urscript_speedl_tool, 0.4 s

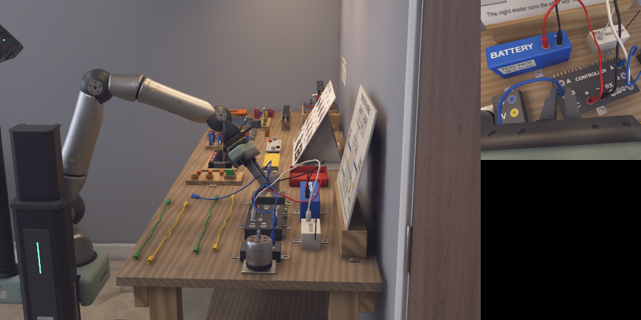R 57 564 1860, 56 77 -29, -34 -11 -93, 11. Base. Camera 670, 0 26 97, 100 2 0

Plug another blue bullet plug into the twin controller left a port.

speedl(in_tool([0.012, 0.007, 0.099, 0.01, 0.19, 0.36]), a=5)
rq_move(254)
set_base([0.000, 0.000, 0.000])
